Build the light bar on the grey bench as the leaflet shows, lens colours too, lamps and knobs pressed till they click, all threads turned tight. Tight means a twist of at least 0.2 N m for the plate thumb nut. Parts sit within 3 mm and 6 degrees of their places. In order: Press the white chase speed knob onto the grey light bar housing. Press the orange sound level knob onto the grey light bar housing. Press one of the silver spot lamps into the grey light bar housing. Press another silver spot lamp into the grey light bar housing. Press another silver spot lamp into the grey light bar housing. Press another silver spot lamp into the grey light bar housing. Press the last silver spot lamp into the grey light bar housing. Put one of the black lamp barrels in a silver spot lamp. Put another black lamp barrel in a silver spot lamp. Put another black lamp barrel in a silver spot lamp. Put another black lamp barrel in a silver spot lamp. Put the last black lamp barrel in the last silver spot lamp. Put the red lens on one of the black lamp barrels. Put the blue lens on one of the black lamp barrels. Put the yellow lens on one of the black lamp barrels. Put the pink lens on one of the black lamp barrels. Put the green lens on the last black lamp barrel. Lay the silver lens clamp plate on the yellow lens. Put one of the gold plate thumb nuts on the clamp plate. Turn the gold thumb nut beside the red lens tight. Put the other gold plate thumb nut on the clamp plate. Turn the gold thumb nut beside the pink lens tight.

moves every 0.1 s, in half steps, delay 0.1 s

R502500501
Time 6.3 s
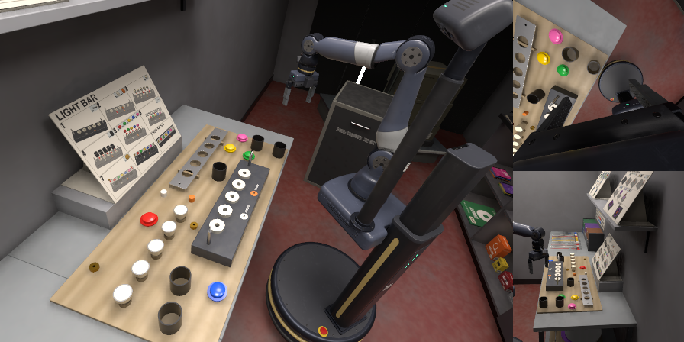C539 R562628523500600500587500549110e630551476

B500502503
B500508511
R501498498 B499515523
B498523534
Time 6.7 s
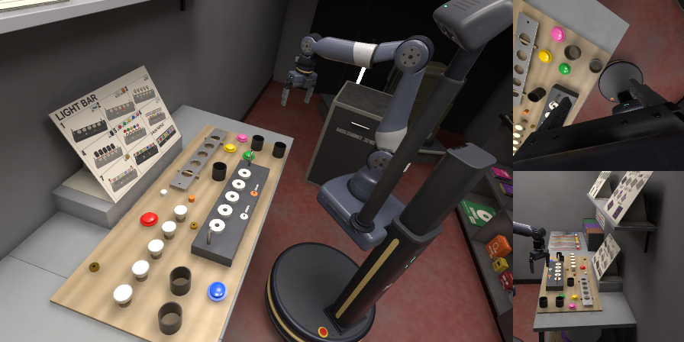C539 R559628520499600500586501551110e628551475

B498530545
B497536554
B496541562
B496546569
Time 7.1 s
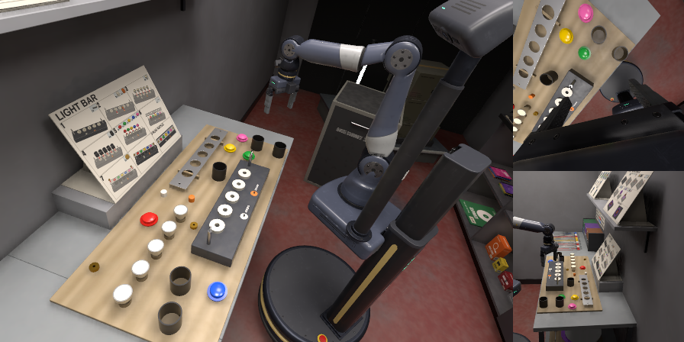C539 R539628497500600500578501563110e615551465

B495549573
B495550575
B495551578
B495552578
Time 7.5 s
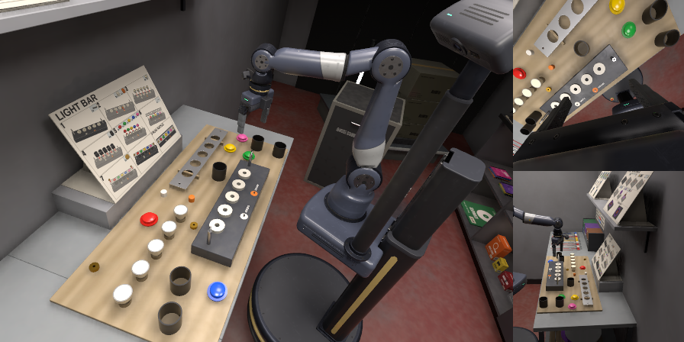C539 R514628457500600500562500579110e597551443

B495550575
B495547572
B496543565
B496539558
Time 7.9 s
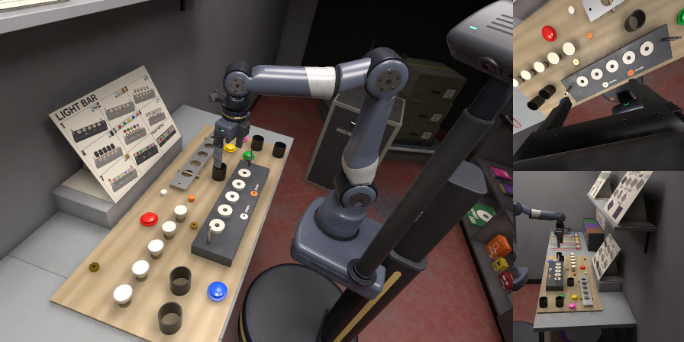C539 R499628413500600500542500591110e583551417

B497533549
B498527540
B499520530
B499511518
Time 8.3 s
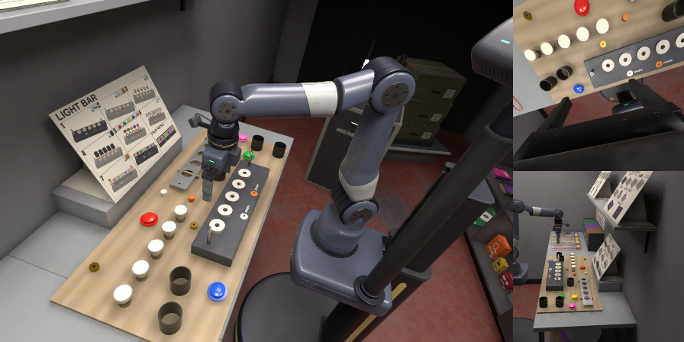C539 R495628384500600500529500596110e577551398

hold
hold
hold
hold
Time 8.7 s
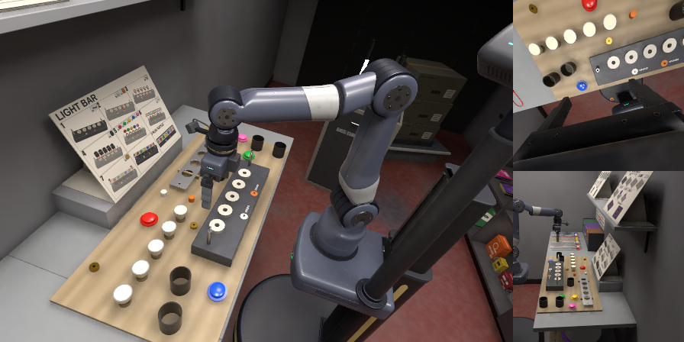C539 R496628380500600500527500596110e577551394

hold
hold
R498498505500500500460
R492500512500500500460
R479520528500500500460
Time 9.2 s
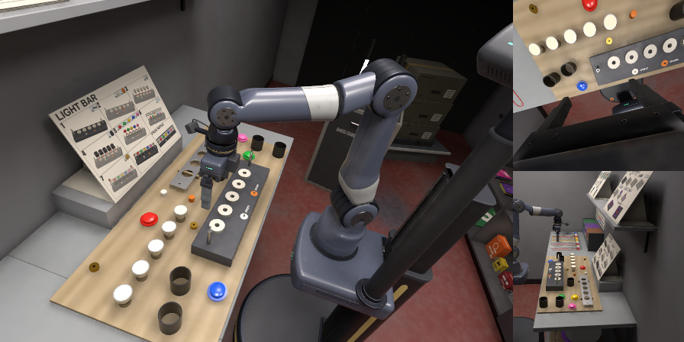C539 R495628380500600500527500596109e576551394

R465542544500500500460
R456556555500500500460
R452562560500500500460
R449564561500500500468
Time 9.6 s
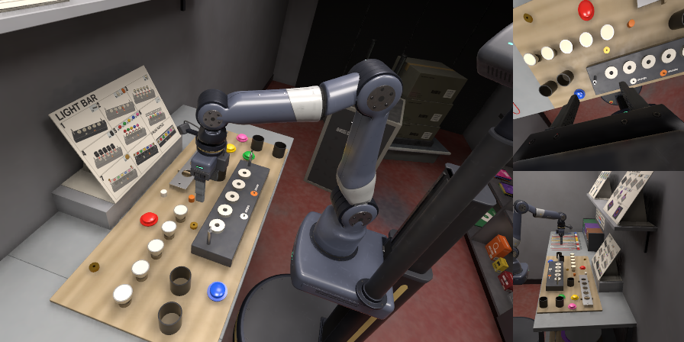C539 R488636388500600500527500596073e568553395

R448566562
R447566564
R450566563
R450568563
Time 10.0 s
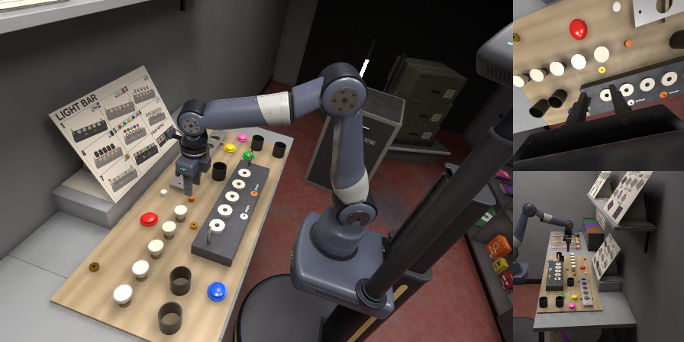C539 R476650402501600499527500596041e554559399

R449564561
R448566562
R451564561
R448566562
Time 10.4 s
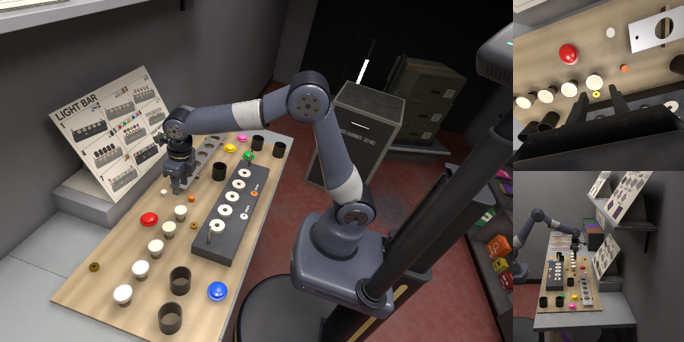C539 R465665415501600500527500596041e539569405

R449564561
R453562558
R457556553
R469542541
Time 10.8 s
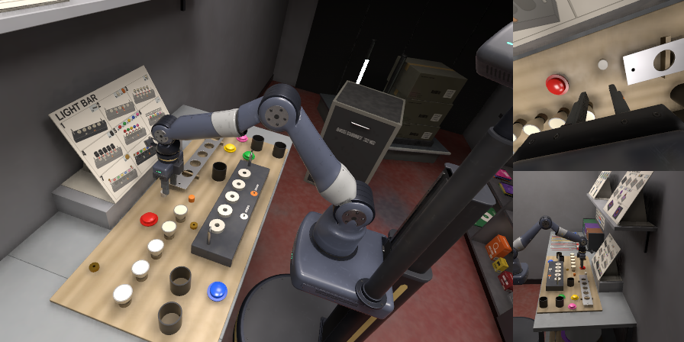C539 R453680428501600500527500596041e526583413

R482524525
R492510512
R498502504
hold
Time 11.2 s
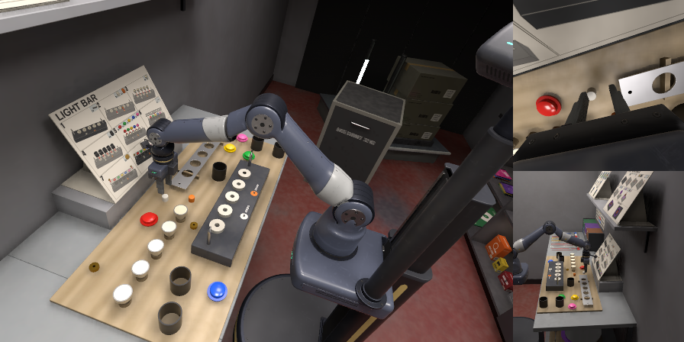C539 R448687435500600500527500596041e521590417

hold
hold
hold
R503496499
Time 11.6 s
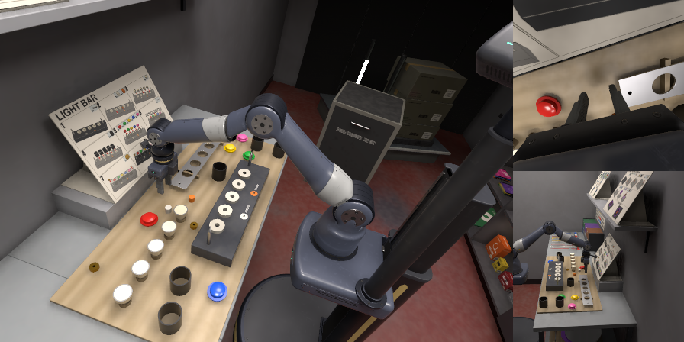C539 R448687435500600500527500596041e521590417

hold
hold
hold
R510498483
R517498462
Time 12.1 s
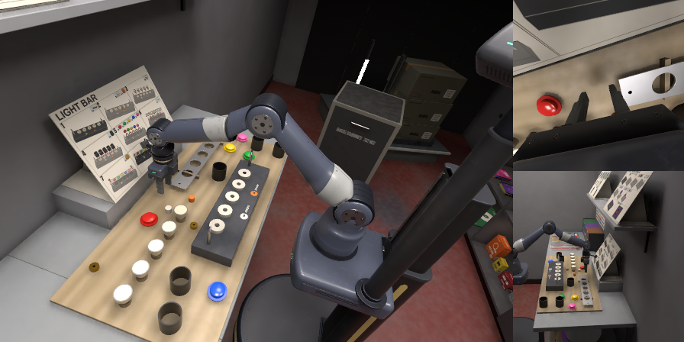C539 R448686435500600500527500596041e522590416

R527498435
R533498421500502500500
R528496432
R519498456
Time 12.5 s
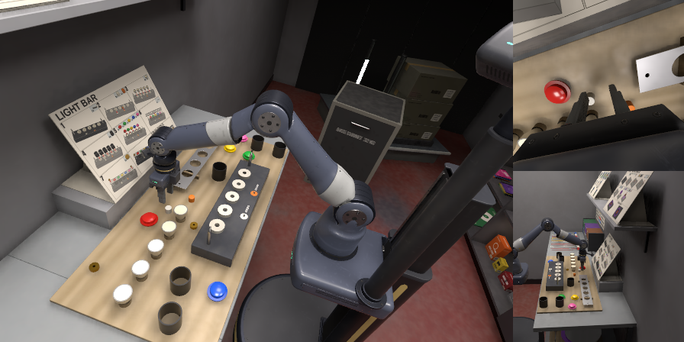C539 R453686422500600500528500596041e525584410

R511500481
R505498493
hold
hold
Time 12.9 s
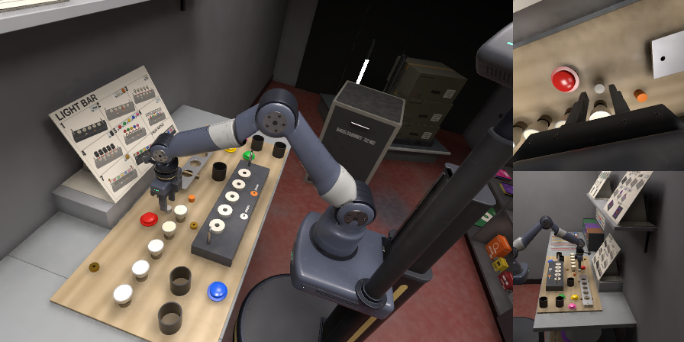C539 R456686416500600500528500596041e526582407

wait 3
R503508503
R502520505
R502530505
R503532503
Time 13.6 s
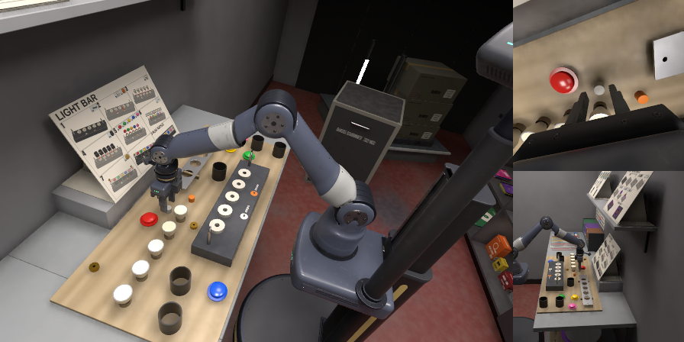C539 R456688416500600500528500596041e525583407

R504526502
R502518501
hold
hold
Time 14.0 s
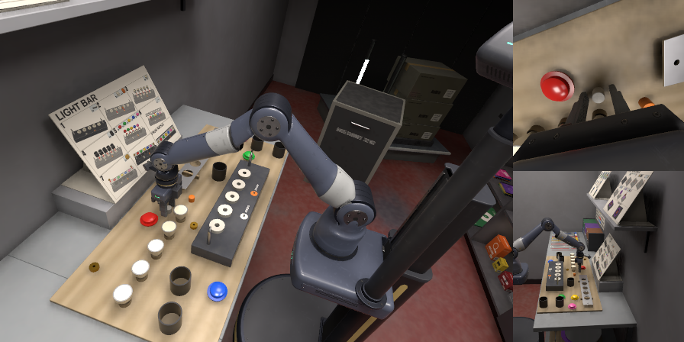C539 R455694417500600500528500596041e523586408

R502498501500498500460
hold
hold
hold
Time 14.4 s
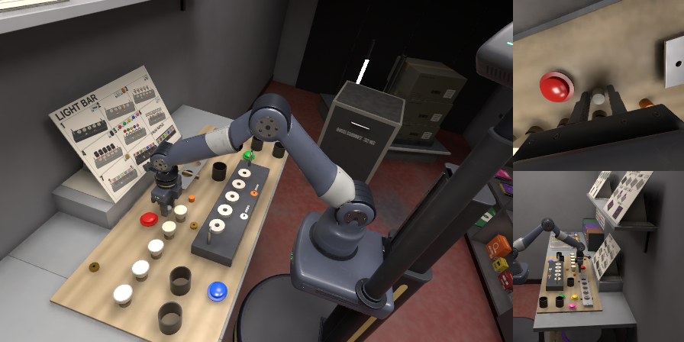C539 R455695417500600500527500596030e523586408

hold
hold
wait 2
R504480500
R506458501
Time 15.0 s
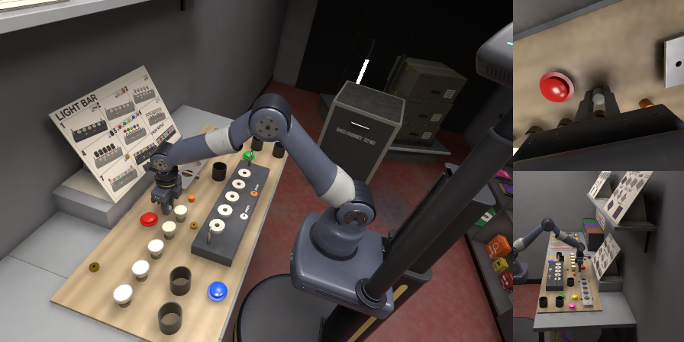C539 R455694417500600500527500596021e523586408

R515430500
R529416498
R557434495
R585464492
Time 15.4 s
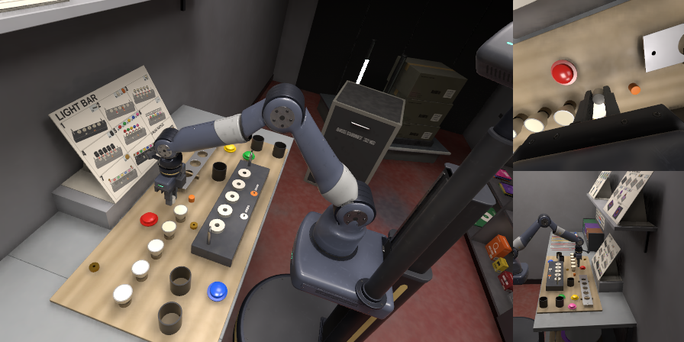C539 R460680416500600500527500596021e529578407

R601486490
R607494491
R611496490
R613496491
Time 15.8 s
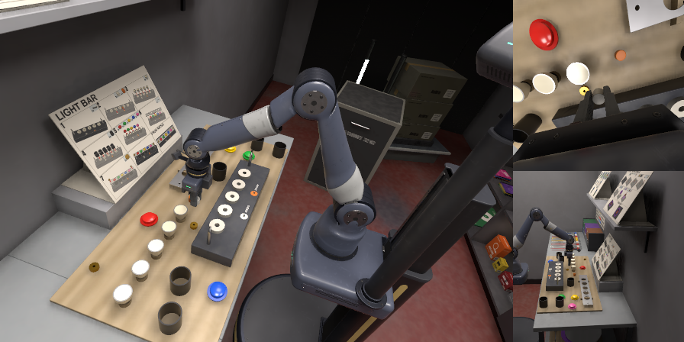C539 R482677414500600500527500596021e544565405

R612496489500500500500
R612496489
R608496489
R598498491
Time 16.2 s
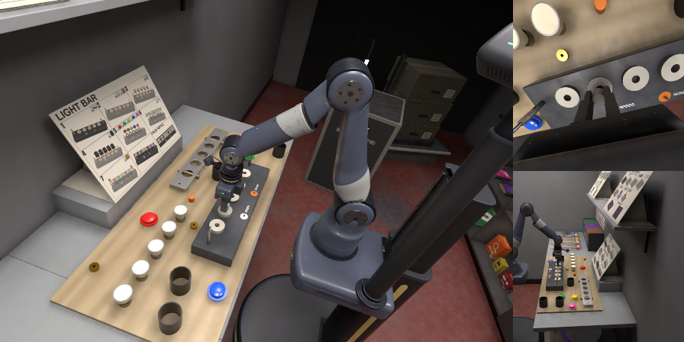C539 R506676411499600500527500596021e560556403

R572502495
R543506497
R518506499
hold
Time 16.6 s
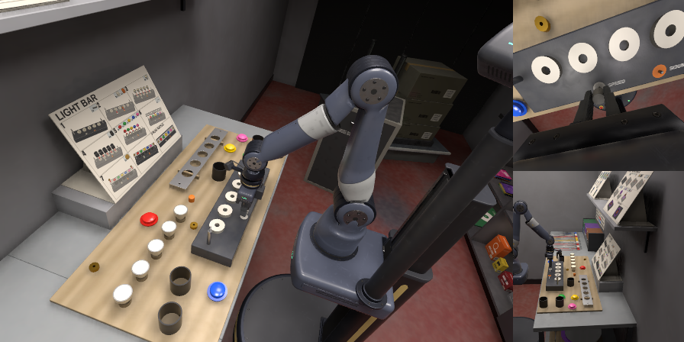C539 R520677410500600500528500596021e571552402

R502500501
hold
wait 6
R499500502
hold
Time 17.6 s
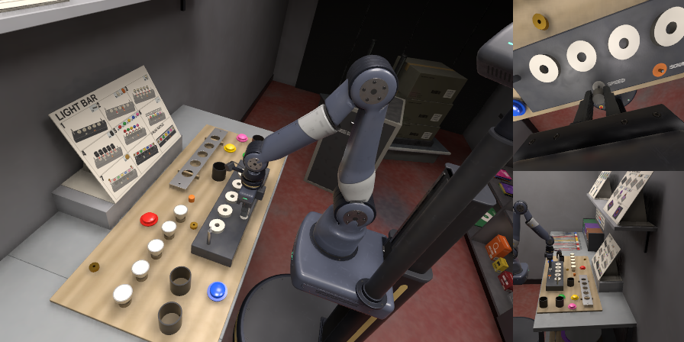C539 R520677410500600500528500596021e571552402

hold
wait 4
R501506503
R501512503
R501514503
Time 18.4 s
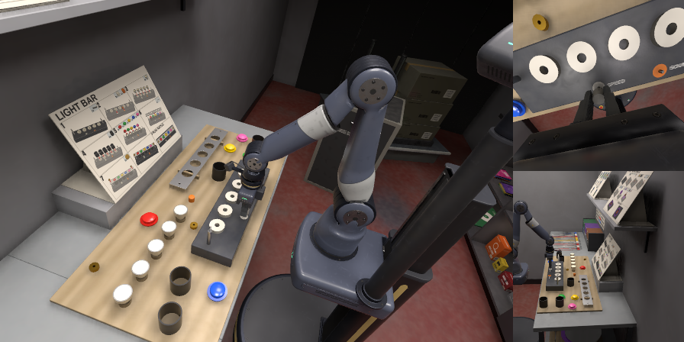C539 R520678410500600500528500596021e570553402

R502512501
R502508501
hold
hold
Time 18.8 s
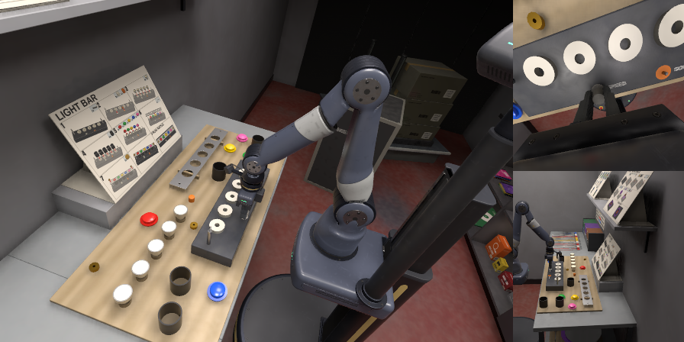C539 R520680410500600500528500596021e568553402

R500506500
R500510500
R500516500
R502520501
R500522500
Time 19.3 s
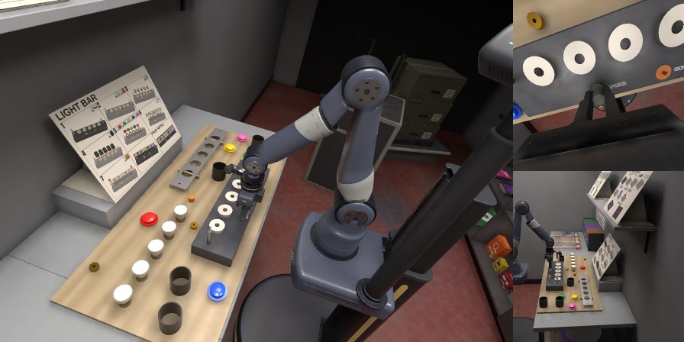C539 R520681410500600500528500596022e568553402

R500520500
hold
hold
R502506501
R502500501
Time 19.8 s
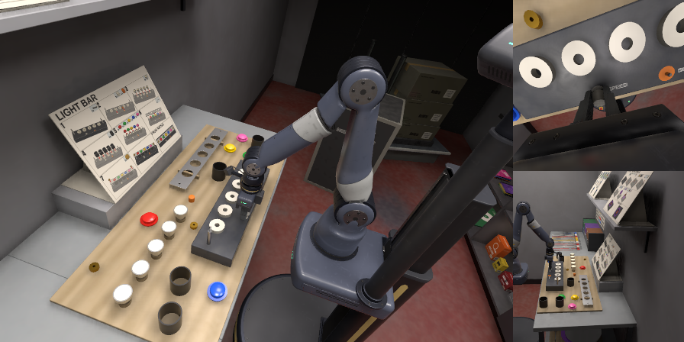C539 R520682410500600500528500596021e566554403

R502494501
R502490501
hold
hold
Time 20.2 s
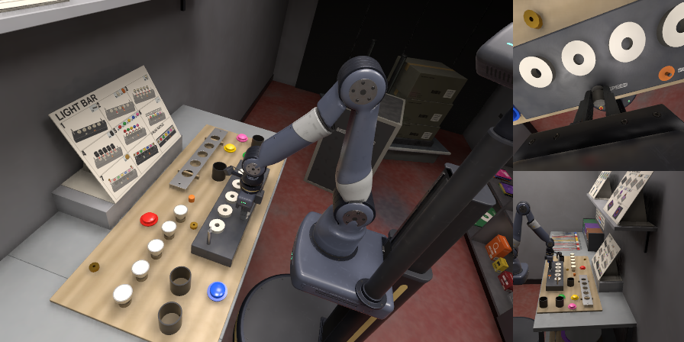C539 R520682410500600500528500596021e567554403

R500496500
hold
hold
R501504503
R501510503
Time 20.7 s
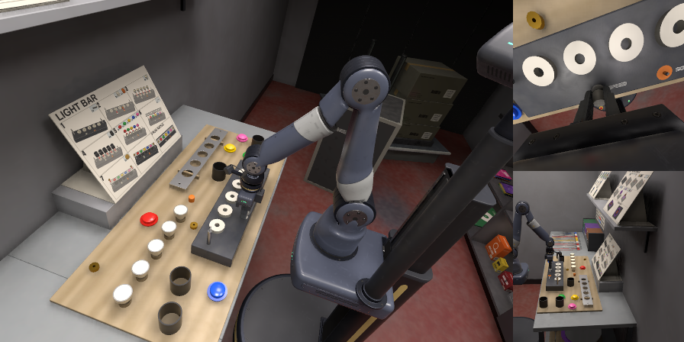C539 R520681410500600500528500596021e568553402

R502512501
R500512500
R502512501
R502514501
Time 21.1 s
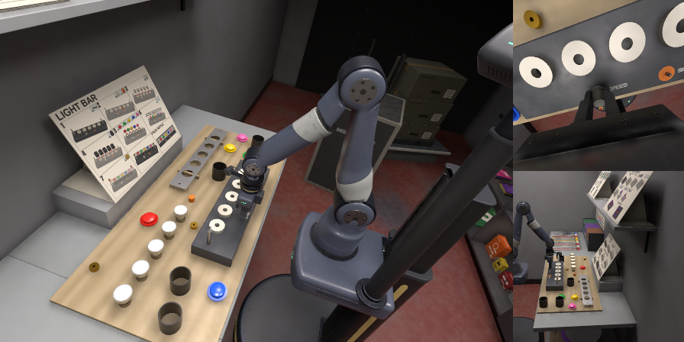C539 R520682410500600500528500596021e566554403

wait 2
R502508501
R502502501
R502496501
R502490501
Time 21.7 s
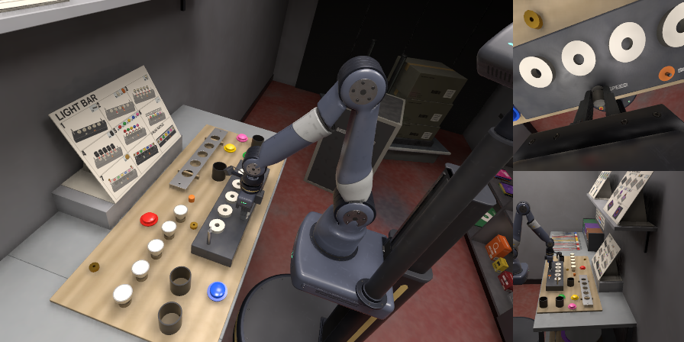C539 R520682410500600500528500596021e566554403

hold
hold
hold
R500496500
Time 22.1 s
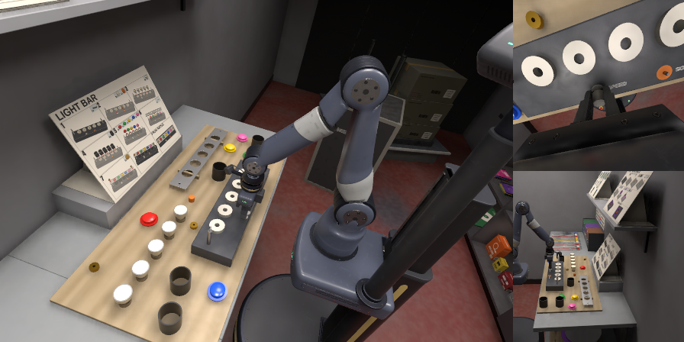C539 R520681410500600500528500596021e568553402

hold
hold
hold
R501504503
R501510503
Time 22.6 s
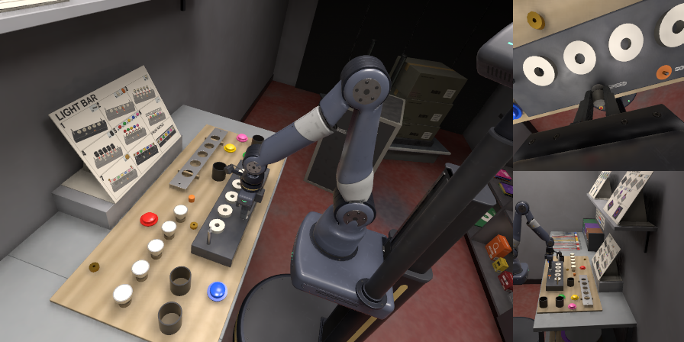C539 R520681410500600500528500596021e568553402

R502514501
R500514500
R502514501
R502518501
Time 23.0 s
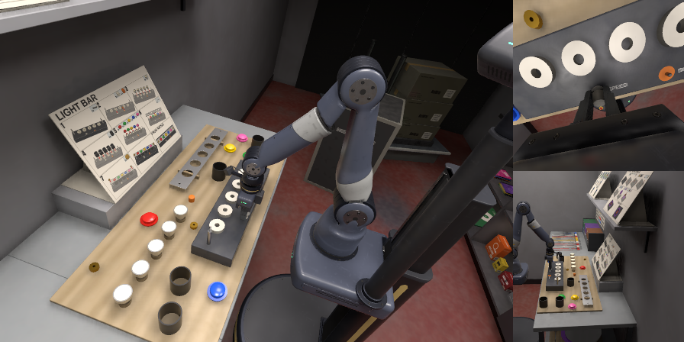C539 R520682410500600500528500596021e566554403

hold
hold
R502508501
R502500501
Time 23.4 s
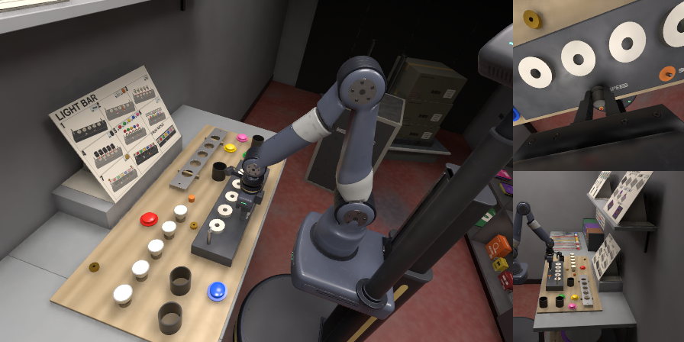C539 R520683410500600500528500596021e566554403

R502494501
R502488501
R502486501
hold
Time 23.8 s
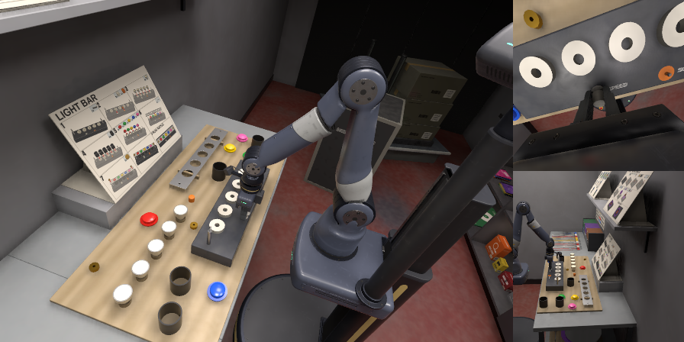C539 R520682410500600500528500596021e567554403

hold
hold
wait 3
R501490503
R499482506
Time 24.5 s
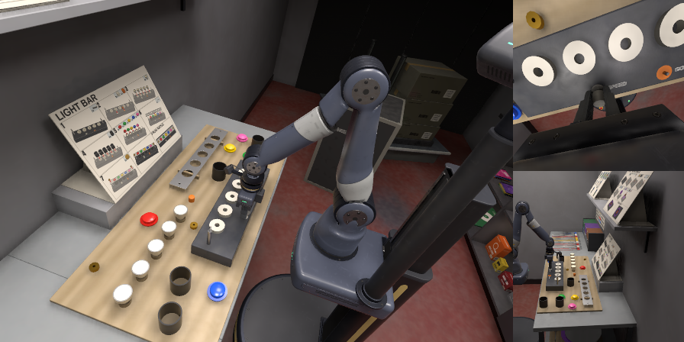C539 R520681410500600500528500596021e568553402

R502484521
R501494538
R502500545
R501506542
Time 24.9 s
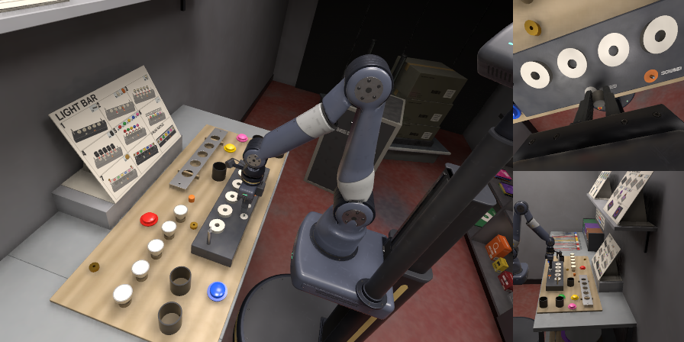C539 R520678416500600500528500596021e570553404

R502514529
R501520512
R501518503
R502512501
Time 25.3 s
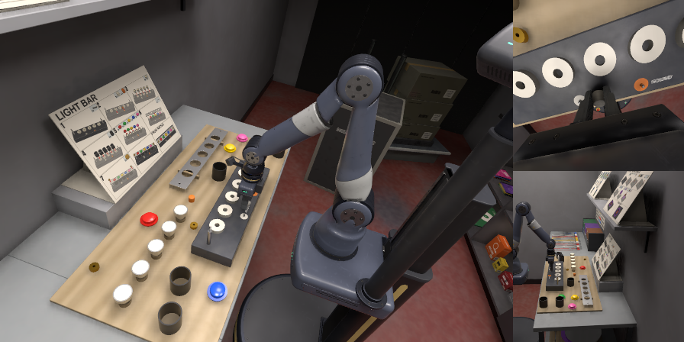C539 R520682421500600500528500596021e567554407

hold
hold
R500500500
hold
R500500500500500500515
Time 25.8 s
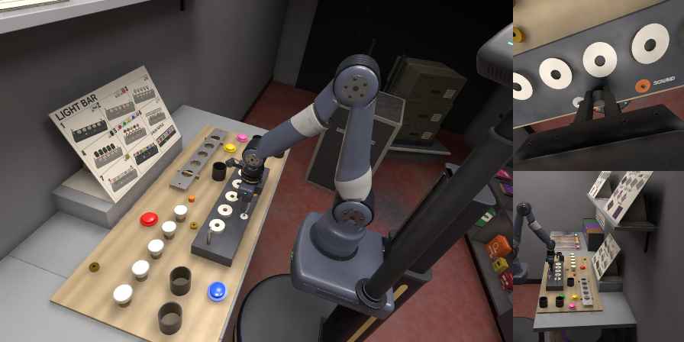C539 R520683421500600500528500596021e565555407

hold
hold
hold
hold
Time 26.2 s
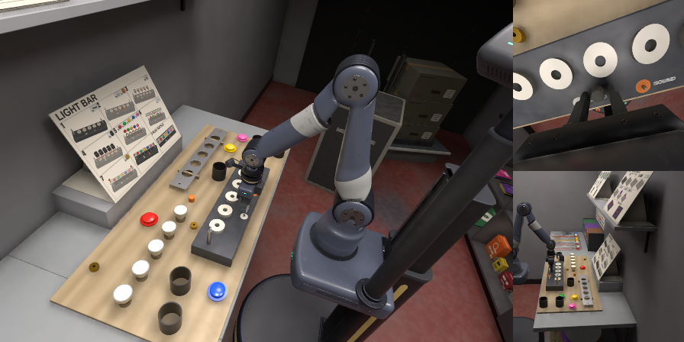C539 R520683421500600500528500596036e565555407

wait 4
R499494502
R495492502500500500465
R495494502
hold
R502498501
